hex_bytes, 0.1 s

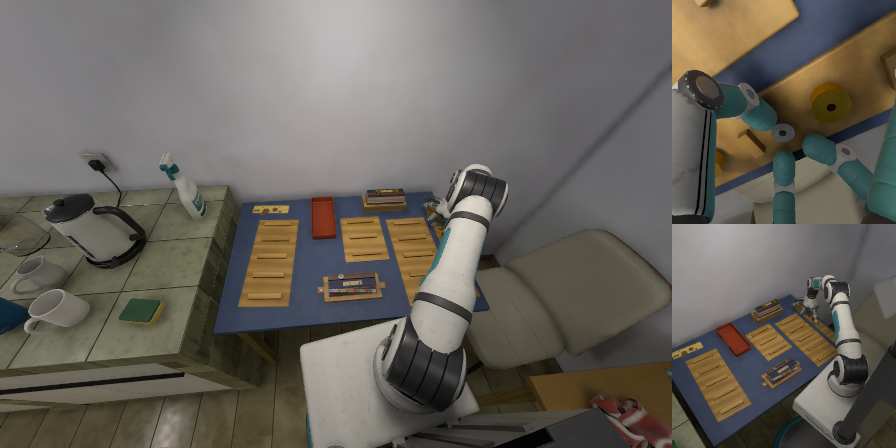R 472 837 688, 0 100 -1, 99 0 14, 30, tips 0 -23 132, 112 -37 130, 14 18 133, -13 19 132, -111 -36 131. Base. Camera 844, 0 77 64, 100 0 0

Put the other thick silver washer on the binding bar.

80480480F800800800CF7800800800800800800800800800800800800800800800800800800
